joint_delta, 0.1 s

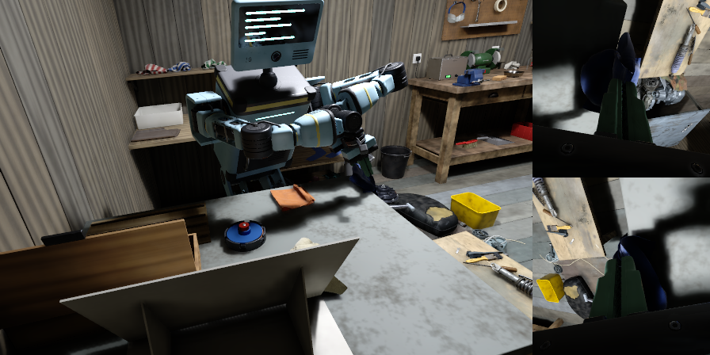R joints 117 -7 -85 77 -101 72 96, 490 197 85, 14 37 -92, -16 -91 -39, 3. L joints 143 40 -114 142 -100 93 -94, 382 220 82, 29 32 -90, 18 91 38, 2. Torso joints 361. Base. Camera 1261 -553 558, -83 38 -42, 44 89 -7

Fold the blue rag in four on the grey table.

R484543507553485498510498 L485446507488509506541499 B500500500
